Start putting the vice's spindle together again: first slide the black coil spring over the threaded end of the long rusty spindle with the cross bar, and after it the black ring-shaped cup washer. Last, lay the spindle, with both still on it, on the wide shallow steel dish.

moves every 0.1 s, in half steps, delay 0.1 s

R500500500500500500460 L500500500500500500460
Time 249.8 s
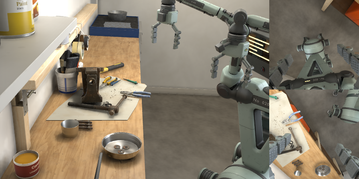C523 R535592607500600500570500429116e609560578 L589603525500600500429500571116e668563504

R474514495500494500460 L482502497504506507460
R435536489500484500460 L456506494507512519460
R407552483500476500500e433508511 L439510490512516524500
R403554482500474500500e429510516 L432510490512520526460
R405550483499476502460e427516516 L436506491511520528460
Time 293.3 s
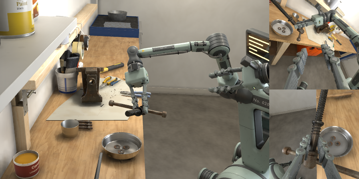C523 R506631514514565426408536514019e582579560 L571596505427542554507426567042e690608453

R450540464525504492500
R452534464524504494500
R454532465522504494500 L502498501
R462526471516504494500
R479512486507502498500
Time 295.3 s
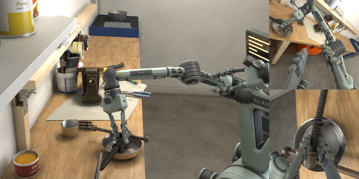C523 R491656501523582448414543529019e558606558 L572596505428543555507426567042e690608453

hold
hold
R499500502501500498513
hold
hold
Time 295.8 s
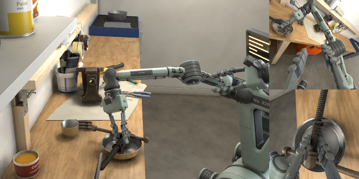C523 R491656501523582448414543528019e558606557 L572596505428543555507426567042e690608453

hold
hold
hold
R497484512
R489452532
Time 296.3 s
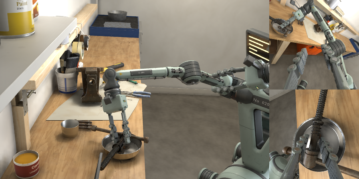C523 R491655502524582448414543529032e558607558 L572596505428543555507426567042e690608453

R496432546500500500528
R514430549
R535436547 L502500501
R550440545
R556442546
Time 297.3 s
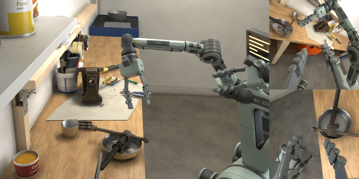C523 R505627523523582448414542528060e576584560 L573596505428543555507426567042e690608453

hold
hold
hold
hold
hold
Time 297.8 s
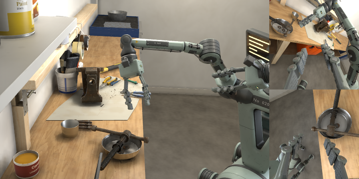C523 R505628523523582448414543528060e575584560 L572596505428543555507426567042e690608453

hold
hold
hold
hold
hold
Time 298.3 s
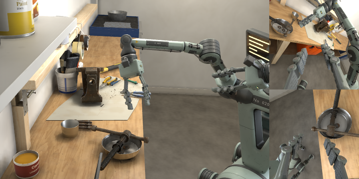C523 R505628523523582448414543528060e575584560 L572596505428543555507426567042e690608453

done
